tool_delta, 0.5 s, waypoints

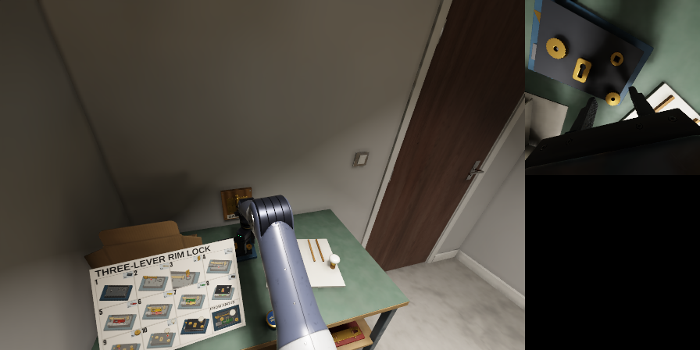R -63 716 646, -1 100 0, 54 1 84, 60. Base. Camera 776, 0 47 88, 100 0 0

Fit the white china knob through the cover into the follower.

R497501474500500500501 B500500500
